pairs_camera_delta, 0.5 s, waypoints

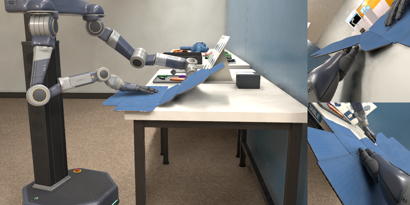R -78 5 1680, 34 89 30, 88 -41 23, 33, tips 55 104 74, 27 146 94, 4 157 98, -18 147 94, -40 122 86. L 195 -40 1739, 8 96 -28, 14 27 95, 30, tips 56 -104 74, 27 -143 97, 4 -153 102, -18 -145 97, -40 -123 85. Base. Camera 1090, -1 -98 -21

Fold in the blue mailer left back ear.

R: position x=-3 y=+8 z=+1 rotation rx=-0.6 ry=-0.5 rz=+2.0 grip=-16 thumb thumb_x=+0 thumb_y=+0 thumb_z=+0 index index_x=+0 index_y=-6 index_z=+7 middle middle_x=+1 middle_y=-8 middle_z=+9 ring ring_x=+1 ring_y=-5 ring_z=+6 little little_x=+0 little_y=+1 little_z=-3 | L: position x=-6 y=-25 z=-23 rotation rx=-4.8 ry=+6.8 rz=-5.3 thumb thumb_x=-1 thumb_y=-1 thumb_z=+0 index index_x=+0 index_y=-2 index_z=-3 middle middle_x=+0 middle_y=+1 middle_z=+1 little little_x=+0 little_y=+0 little_z=+0 | base forward=+0 left=+0 turn_left=+0.0
